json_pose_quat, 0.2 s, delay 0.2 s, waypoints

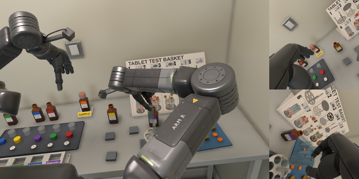R 507 -285 218, -4 -44 -90, 99 -10 1, 11, tips 15 27 125, 16 63 126, 7 44 68, -10 42 61, -21 41 55. L 438 -11 407, 0 0 -100, -100 0 0, 96, tips 15 12 123, 21 -106 124, 4 -106 125, -13 -107 122, -28 -104 102. Base. Camera -198 -300 721, 85 8 -51, 2 -99 -11
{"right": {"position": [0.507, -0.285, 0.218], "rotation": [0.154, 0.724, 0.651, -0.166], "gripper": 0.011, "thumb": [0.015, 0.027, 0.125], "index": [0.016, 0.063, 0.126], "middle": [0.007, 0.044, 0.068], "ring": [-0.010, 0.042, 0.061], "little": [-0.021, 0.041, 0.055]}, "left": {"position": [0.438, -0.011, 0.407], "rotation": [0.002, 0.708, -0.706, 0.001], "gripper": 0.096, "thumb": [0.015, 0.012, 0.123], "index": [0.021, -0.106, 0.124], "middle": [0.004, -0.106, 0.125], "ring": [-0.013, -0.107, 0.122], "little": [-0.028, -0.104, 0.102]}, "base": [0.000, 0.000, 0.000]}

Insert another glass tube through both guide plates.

{"right": {"position": [0.503, -0.279, 0.178], "rotation": [0.149, 0.729, 0.648, -0.167], "gripper": 0.000, "thumb": [0.016, 0.034, 0.123], "index": [0.016, 0.056, 0.124], "middle": [0.007, 0.044, 0.069], "ring": [-0.010, 0.041, 0.062], "little": [-0.021, 0.040, 0.056]}, "left": {"position": [0.437, -0.012, 0.407], "rotation": [0.001, 0.708, -0.706, 0.000]}}
